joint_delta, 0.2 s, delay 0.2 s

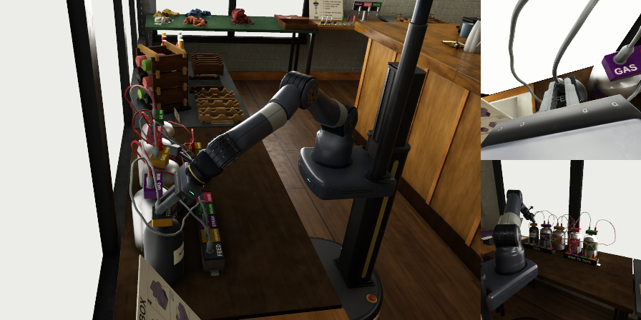R joints -40 64 35 -37 49 56, 714 410 249, 71 0 -71, 0 -100 1, 17. Torso joints 513. Base. Camera 698 1295 891, -18 -85 -49, -98 17 6

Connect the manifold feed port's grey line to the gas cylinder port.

R499495505499501501510 B500500500
